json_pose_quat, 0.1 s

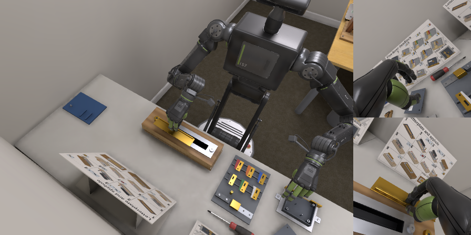R 487 -173 147, 16 -4 -99, 98 -13 17, 1, tips 15 38 124, 23 52 125, 7 54 125, -10 43 56, -22 42 51. L 513 343 158, 50 -3 -86, -86 8 -50, 32, tips 15 -23 125, 24 -71 125, 6 -71 125, -10 -40 66, -22 -39 60. Base. Camera 948 89 1007, -49 -28 -83, -53 85 3
{"right": {"position": [0.487, -0.173, 0.147], "rotation": [0.070, 0.750, 0.656, 0.048], "gripper": 0.001, "thumb": [0.015, 0.038, 0.124], "index": [0.023, 0.052, 0.125], "middle": [0.007, 0.054, 0.125], "ring": [-0.010, 0.043, 0.056], "little": [-0.022, 0.042, 0.051]}, "left": {"position": [0.513, 0.343, 0.158], "rotation": [0.181, -0.651, 0.713, -0.188], "gripper": 0.032, "thumb": [0.015, -0.023, 0.125], "index": [0.024, -0.071, 0.125], "middle": [0.006, -0.071, 0.125], "ring": [-0.010, -0.040, 0.066], "little": [-0.022, -0.039, 0.060]}, "base": [0.000, 0.000, 0.000]}

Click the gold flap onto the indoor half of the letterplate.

{"right": {"position": [0.463, -0.130, 0.140], "rotation": [0.070, 0.748, 0.659, 0.046], "gripper": 0.000, "thumb": [0.019, 0.058, 0.116], "index": [0.021, 0.041, 0.120], "middle": [0.005, 0.046, 0.120], "ring": [-0.011, 0.042, 0.056], "little": [-0.021, 0.041, 0.051]}, "left": {"position": [0.512, 0.344, 0.158], "gripper": 0.033, "ring": [-0.010, -0.040, 0.065], "little": [-0.021, -0.039, 0.060]}}
